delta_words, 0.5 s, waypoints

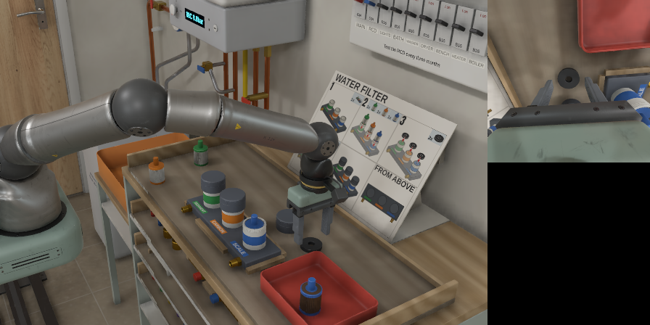R 149 703 994, 0 100 0, -86 0 -50, 63. Camera 752, 0 47 88, 100 0 0

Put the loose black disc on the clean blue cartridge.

R down 12 ccw 1
